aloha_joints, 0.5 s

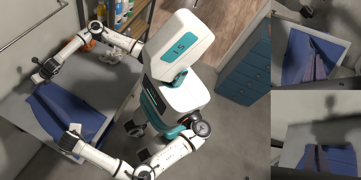R joints 105 49 -120 78 -108 51 -78, 678 -415 235, 56 -20 -81, -77 -50 -40, 8. L joints 86 13 -72 65 -82 91 24, 525 -13 280, -13 -36 -92, 45 81 -38, 3. Torso joints 336. Base. Camera 505 339 1201, -33 -45 -83, -89 44 12
[1.493, 0.227, -1.260, 1.136, -1.428, 1.597, 0.426, 0.02, 1.833, 0.859, -2.087, 1.355, -1.879, 0.897, -1.365, 0.06, 0.336, 0.000, 0.000, 0.000]

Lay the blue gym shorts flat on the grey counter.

[1.431, 0.216, -1.296, 1.010, -1.464, 1.547, 0.366, 0.00, 1.767, 0.803, -2.065, 1.255, -1.820, 0.868, -1.385, 0.06, 0.336, 0.000, 0.000, 0.000]
